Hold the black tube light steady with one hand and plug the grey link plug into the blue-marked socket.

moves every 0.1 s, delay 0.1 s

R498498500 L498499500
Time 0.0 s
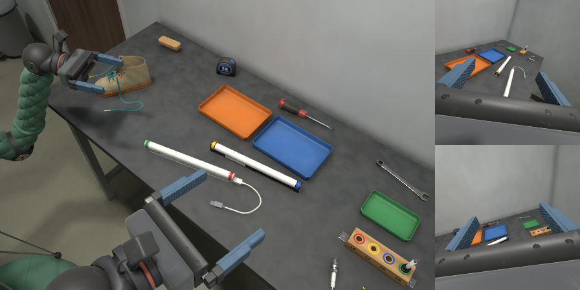C553 R507608306577507563564497423110e468722231 L431663431597507475476495403110e311765448

R498497500 L498497500
R498493500e499497501 L499493500e502494500
R498487500e498492501 L499487500e501488499
R498481500e498486501 L498482500e500483498
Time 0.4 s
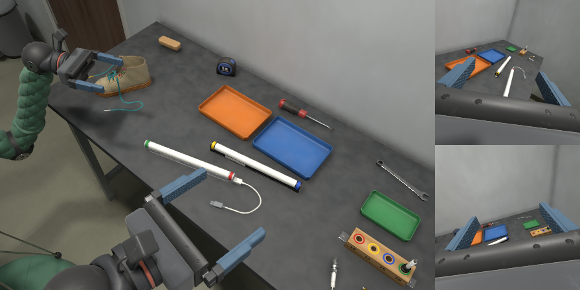C553 R507606306577507563564497423110e468721231 L432662431597507475476494403110e312764448

R498478500e499482501 L498478500e501480499
R498473500e501477500 L498473500e504476502
R498472500e501475499 L499472500e505475502
R498474500e500478499 L499474500e504477501
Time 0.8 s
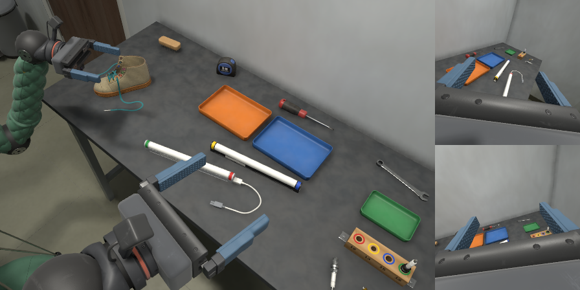C553 R507598306577507563564497423110e468711231 L431653431597507475476495403110e312755448

R498475500e500480501 L499476500e502478500
R498477500e499482502 L498478500e501480499
R498476500e499481501 L498477500e501479499
R498477499e499481501 L498477500e501479499
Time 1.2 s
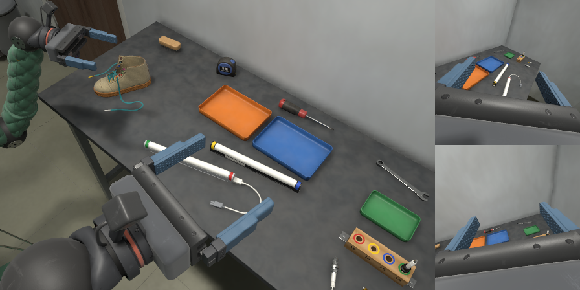C553 R507587306577507563564497423110e469701231 L431642431597507475476495403110e313746448

R498477499e499481501 L498478500e501479500
R498478500e499483501 L498479500e501480499
R498478500e499483501 L499479500e501480499
R498478500e499482501 L499478500e501479499
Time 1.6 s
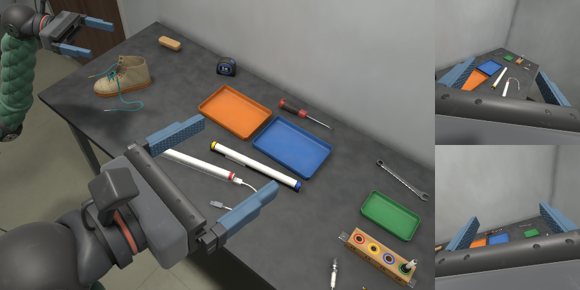C553 R507577306577507563564497423110e468692231 L431633431597507475476495403110e312736448

R498477500e499481501 L498477500e502479500
R498477500e499482501 L498478500e501479499
R497477500e499482501 L498478500e501479499
R497477500e499482501 L498478500e501479499
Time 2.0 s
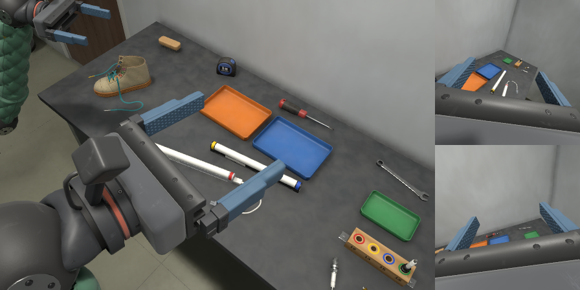C553 R507568306577507563564497423110e468683231 L431624431597507475476495403110e313727448

R498478500e498483501 L498478500e501479499
R498479500e497484502 L498479500e500479498
R498483500e496488503 L498483500e497482496
R498488500e497493503 L498489500e498488497
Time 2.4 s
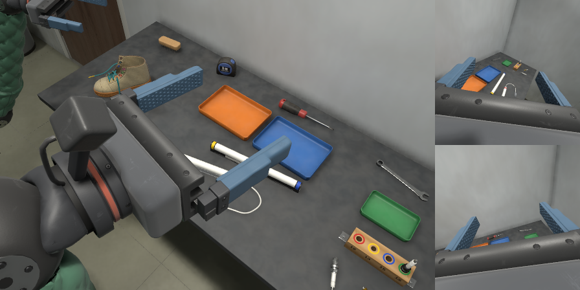C553 R507560306577507563564497423110e468674231 L431615431597507475476494403110e312718448

R498494500 L499494500
L499498501
hold
hold
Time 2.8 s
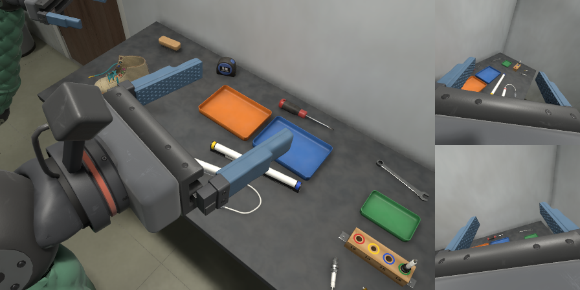C553 R507558306577507563564497423110e467672231 L432614431597508475476494403110e311715447

hold
R498504503499497499500 L503501498
R499512507497494499500 L508506496501501501500
R500520510496492500500 L514510494502501503500
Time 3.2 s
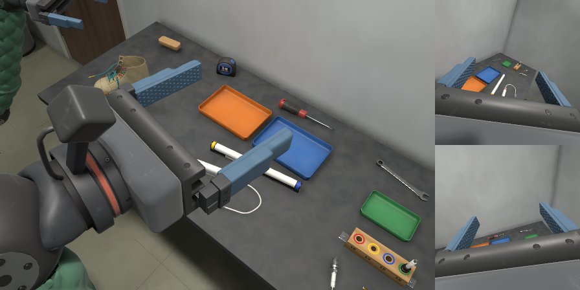C553 R507560307575508565566495425110e467673232 L433614430597508475475495403110e311715447

R500525514495489499500 L518513492502502504500
R500531517494486499500 L522516490502502504500
R500536519492485499500 L526519489502502504500
R500539519492484499500 L529522489502502505500
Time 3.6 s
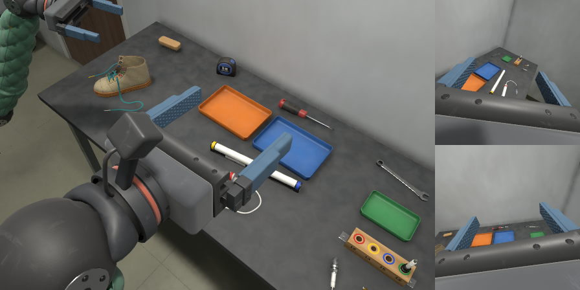C553 R508570312565512575576490436110e462683235 L440620427595513473473496404110e315715447

R499540519492483499500 L531523488503503506500
R499541520492482499500 L532524487503503506500
R500541520492483499500 L532524487503502505500
R500539518492484499500e487514503 L531524488503502505500e520496493
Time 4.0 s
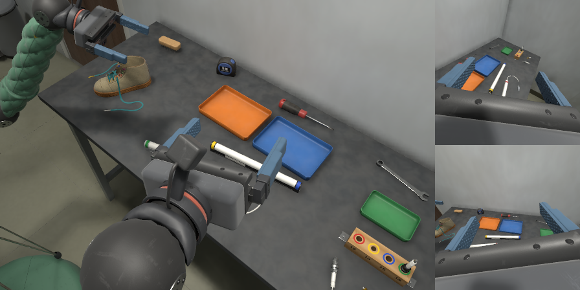C553 R509591322542522588590481461110e454692236 L457632422593523470470498405110e321713446

R499540518492483499460e489511503 L531524488503503506460e522494493
R499540518492483499460e492508501 L532523487503503506460
R500541518492483499460e494505500 L531523488503502506460
R500540517492483499460e497503499 L531523488503502506464
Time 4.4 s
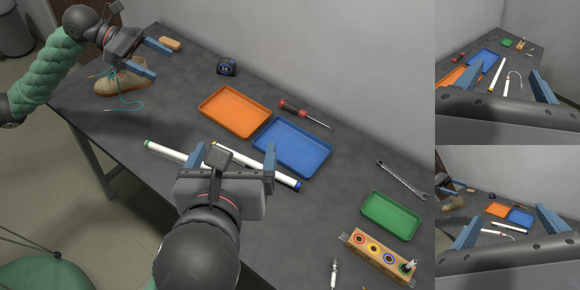C553 R510609330520532593596477487087e448698237 L471643416589532467466499406072e329711443

R499540517492483499462e499500499 L531523487503503506500
R499540517492483499500e502498500 L531523488503503505500
R500540516491483499500e504496500 L531523488503502505500
R500540516491484498500e506495501 L531524488503502506500
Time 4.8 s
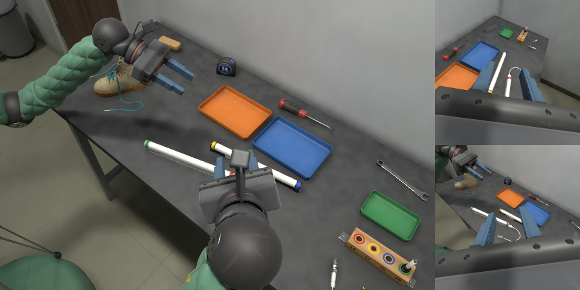C553 R510628338497543590596475515038e447698236 L486654411584541465462500407046e338708441

R500540516492484498500 L531523488503503506500
R500540516492483499500 L531524488503503506500
R500539515492483499500 L531522488503502505500
R500539515492483499500e514492508 L531523487503502505500
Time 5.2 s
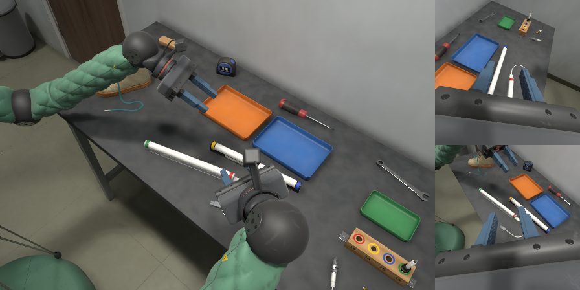C553 R511646345476554581588477542038e450696236 L500666406579550464458500409046e348703439

R500540515491484499500e515490508 L531523488503502505500
R501539515492484498500e520477496 L530524488503502506500
R500539513492483498500e522473495 L529524488503503506500
R500540512492484499500e524471497 L528525488503503505500
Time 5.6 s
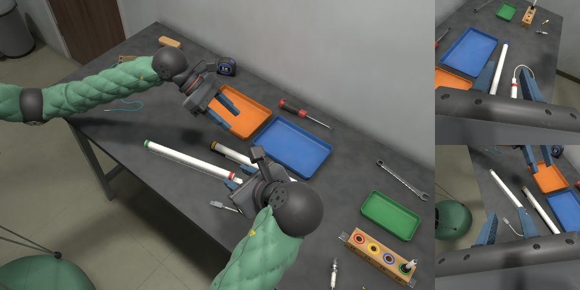C553 R512664351458563565574482565038e456690236 L515677400573558464455500411046e359697435

R499540513492484499500e524475506 L528526489503502505500
R499539512492484498500e524476510 L527526489503502505500
R497540512492483498500e524477514 L526527489503502505500
R497539510492484498500e524477516 L522526490502502505500
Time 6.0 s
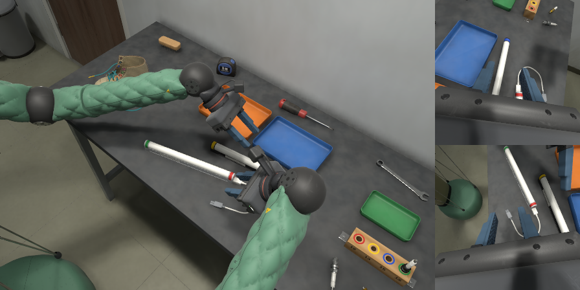C553 R512683357445571545555490583038e465679236 L528689395566565463451500413046e369691429

R495539509492485498500e521482519 L519525491502502505500
R495534508494488498500e515490520 L515522493502501503500
R493531507495490499500e512493519 L513520492
R492528506497494499500e506500514 L510518494501500500500
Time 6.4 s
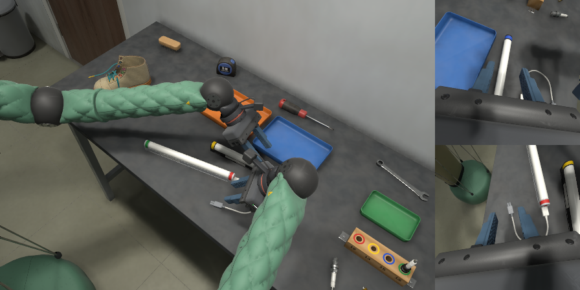C553 R511698360439575527538498593038e473670241 L536700392561570463449499414046e377685423

R492524505e500508511 L507514495e513489492
R492520504 L505512497e511488498
R494514503 L503509499e510488499
R496506502
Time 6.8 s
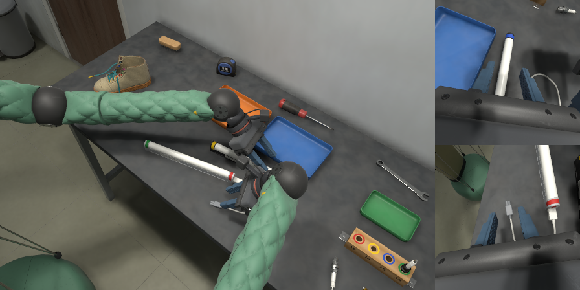C553 R508711363438576521532500595038e474671244 L540708390561570464449500414046e380683421

hold
R498498500
hold
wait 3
R498497500 L497496500
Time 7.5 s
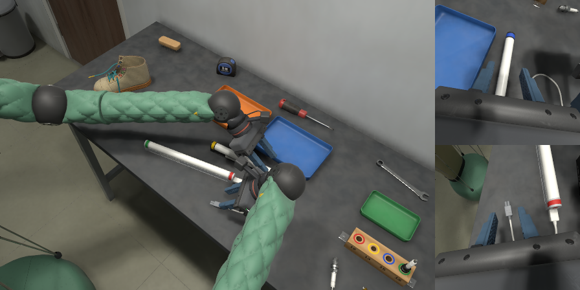C553 R507712363439576521533500595038e474672244 L540709390561570464449500414046e381682422

hold
R498497500
hold
hold
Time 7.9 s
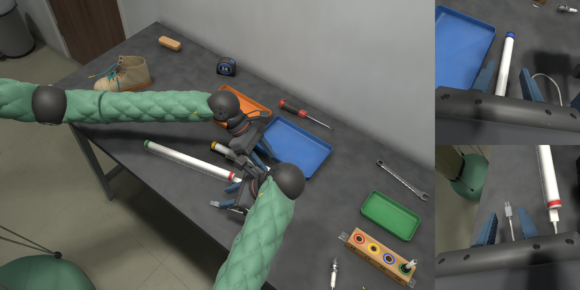C553 R507711363439576521533500595038e474672244 L540708390561570464449500414046e380682422

R497503500 L501503499
R494509501 L503509498
R492514502500501500500 L505513497
R491516502 L505515496
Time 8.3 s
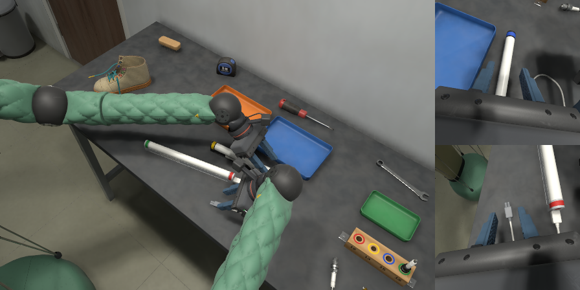C553 R506714363439576521533500594038e473672244 L541712389561570464449500414046e381682421

R492515501 L505514496
R493512501 L504512497
R494509501 L503508498
R495506501 L501505499
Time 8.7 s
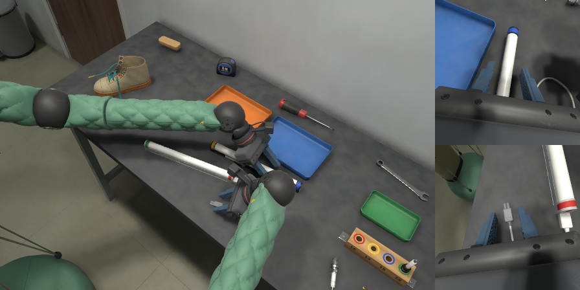C553 R503721364439576522533500594038e471675243 L544718388561570464449500414046e383681417

L499501499
R499499500
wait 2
R499498500500500499462 L499498500500500500460
L499498500500500500460
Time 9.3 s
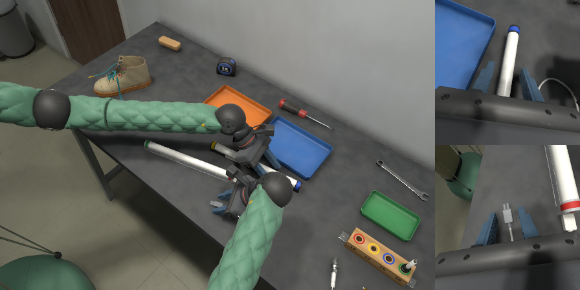C553 R502723364439576522534500594038e471676243 L545720388561570464449500414046e384681416

L498497500500500500460
L498497500500500500460
L498498500500500500479
hold
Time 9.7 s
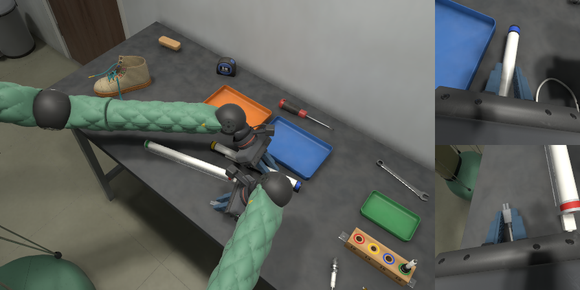C553 R502723364439576522533500594015e471676243 L545720388561571464449500414021e384681416

R498497499 L497497500
R498489499 L492497503
R499480500 L486498508
R503469503500502500500 L478498513
R507462507500503500500 L473497516
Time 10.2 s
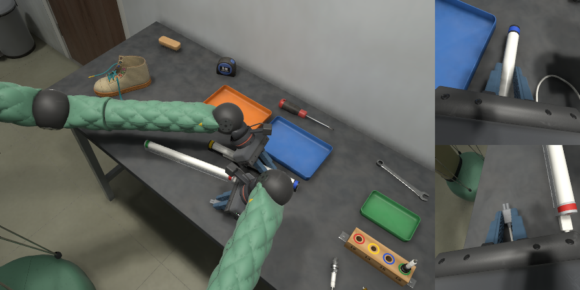C553 R502719364439576522534500594015e472674243 L542720389561571464449500414021e381683419

R515458514500504500500 L469498518e480515514
R523460521500505500500 L466498519e478517515
R531470527500505501500 L466498520e477515517
R536481531500505500500 L467499520e477513517
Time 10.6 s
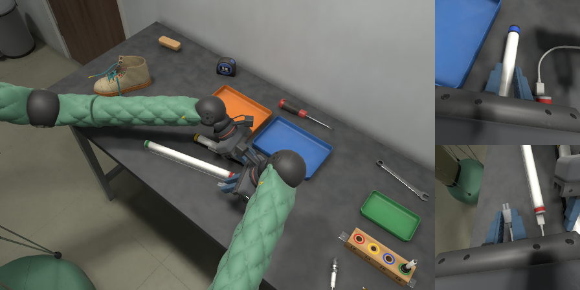C553 R509703370441576525539500592015e476670248 L529719397561571464449500414021e369692428

R538492533500505500500 L469499518
R539503532500506499500 L471499515
R538514528500506499500 L476499513
R535525523500505499500 L483499510
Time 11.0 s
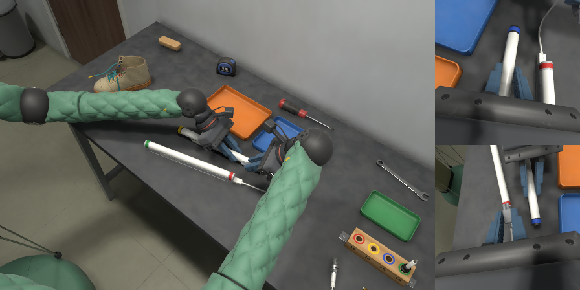C553 R524698382441576529545501589015e481671266 L518720403561571464449500414021e357698436

R525532516500504499500 L491499505
R515535509
R505532504 L498499499
R499526503
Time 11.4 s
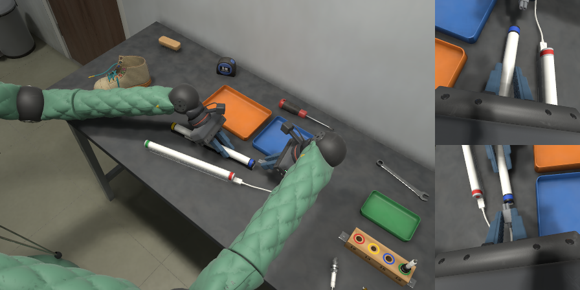C553 R538712391443576533551501586015e482672279 L512720407561570464449500414021e353699439

R496518503
R495512502 L499499500
hold
hold
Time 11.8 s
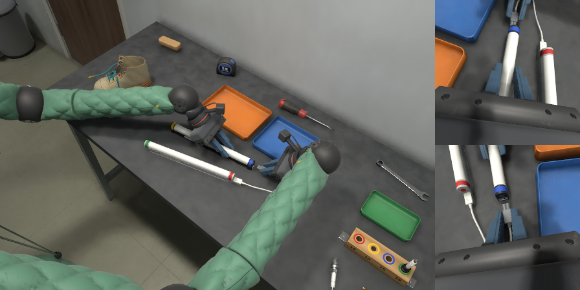C553 R537720393444576533551500586015e481675281 L512720407561571464449500414021e353699439

R499498500
hold
hold
R496498500
R494499500
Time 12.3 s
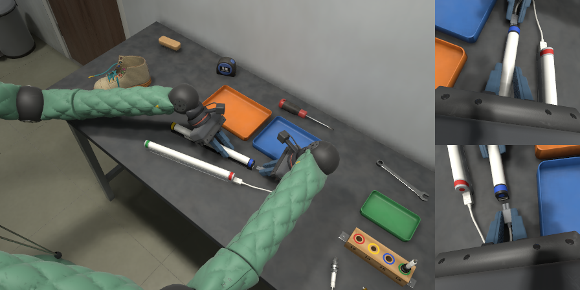C553 R537721393444576533551500586015e481675281 L512720407561571464449500414021e353699439

R493499501e496505508
R494498502
R494498503
R495497502 L500499499
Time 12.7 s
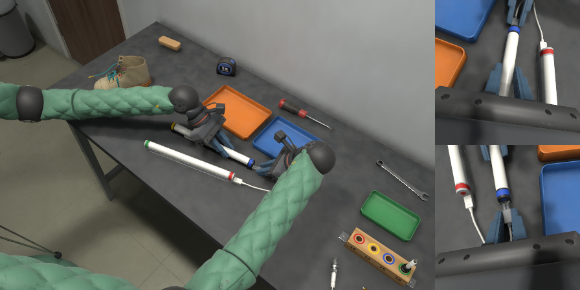C553 R535722393444576533551500586015e480676281 L512720407561571464449500414021e353699439

R494498503
R493498503 L501499498
R491498504 L502499497
R490498505 L503499497
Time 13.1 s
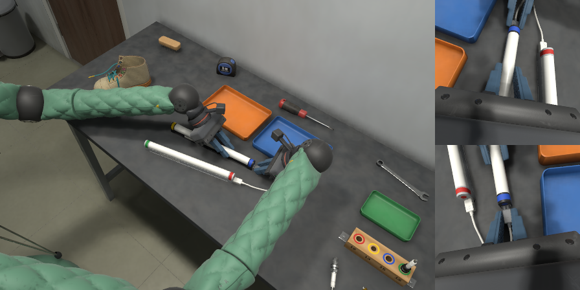C553 R533722394445577533551500586015e480677280 L512720407561571464449500414021e353699439

R489498506501500501500 L504499496
R488499506
L504499495
hold
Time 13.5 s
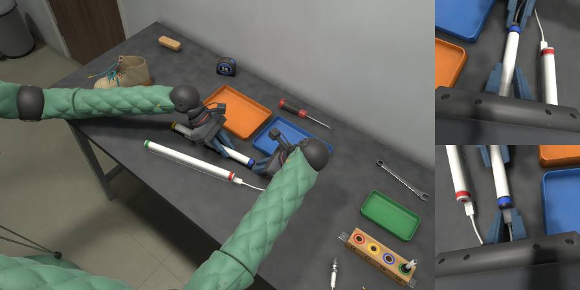C553 R532722395446577533552500586015e479677280 L512720407560572464449500414022e354699439

R494499503 L503499496
R497498501 L501499497
R499498500 L499499498
R501498499 L497499499
L497499500
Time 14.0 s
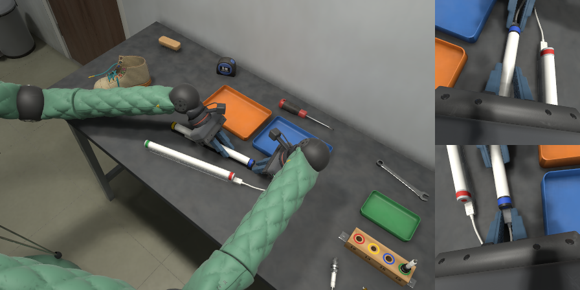C553 R532722395445576533551500586015e479677280 L512720407561571464449500414021e354699439

hold
hold
R501498499500501499517 L497499500500500500515
hold
hold
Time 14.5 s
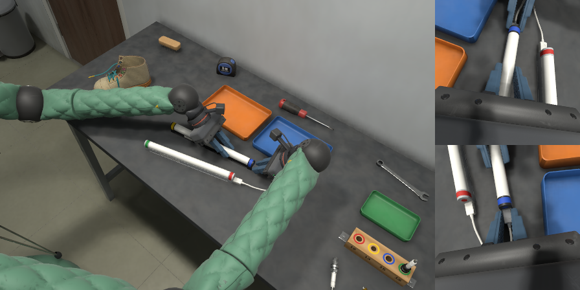C553 R532722395444576533551500586015e479677280 L512720407561570464450500414025e353699439

hold
hold
hold
R500494499 L498493501
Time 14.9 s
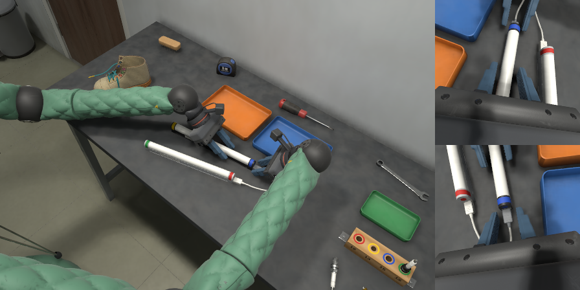C553 R532722395445576534551500586032e479677280 L511720407561571464450500414036e353700439

R502486497 L496486502
R505476495 L492477504e503495503
R509468493 L487468506e501494507
R514463491 L483463509e498493512
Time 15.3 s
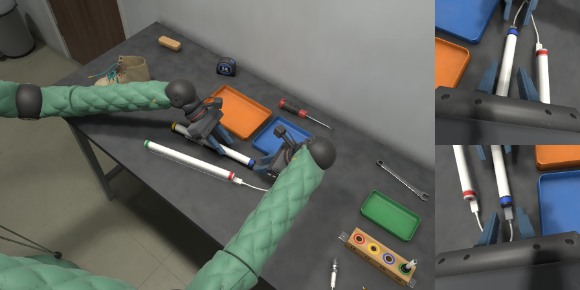C553 R535715393445576534551500586032e480675279 L509713408561571464450500414036e352699441

R518459489 L479460512e496492516
R519461488 L478462512e496492516
R518466489 L480466512e496492514
R515473490 L483472509e498493510
